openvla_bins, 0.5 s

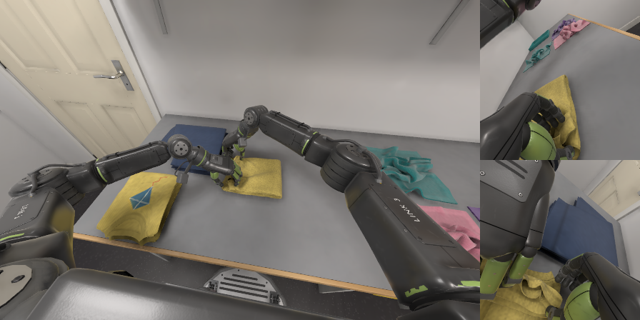R -20 -13 683, 15 67 73, -94 -14 32, 38, tips 15 20 124, 21 73 126, 4 73 125, -12 73 121, -28 76 109. L -43 86 595, 16 66 73, -99 13 10, 38, tips 15 -20 124, 21 -74 125, 4 -73 125, -12 -74 121, -27 -75 109. Base. Head 9 49. Camera 1345, 0 -66 -75

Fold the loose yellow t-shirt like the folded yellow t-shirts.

109 122 127 133 105 145 102 128 128 128 128 128 128 128 128 128 128 128 128 128 128 128 106 123 127 133 101 142 101 128 128 128 128 128 128 128 128 128 128 128 128 128 128 128 128 128 128 128 128
